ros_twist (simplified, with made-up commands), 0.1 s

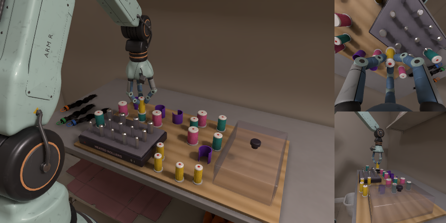R 462 -10 172, 1 -1 -100, -2 100 -1, 19, tips 0 -18 146, 15 8 146, -15 9 146. Base. Camera -235 -344 578, 81 27 -51, 32 -95 0

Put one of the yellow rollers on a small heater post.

twist: {linear: {x: -0.128, y: 0.210, z: 0.005}, angular: {x: 0.00, y: 0.00, z: 0.00}}
gripper: {position: 0.004}
thumb: {thumb_x: 0.000, thumb_y: -0.011, thumb_z: 0.006}
index: {index_x: 0.000, index_y: 0.000, index_z: 0.000}
middle: {middle_x: -0.015, middle_y: 0.010, middle_z: 0.010}
cmd_vel: {linear: {x: 0.000, y: 0.000}, angular: {z: 0.00}}
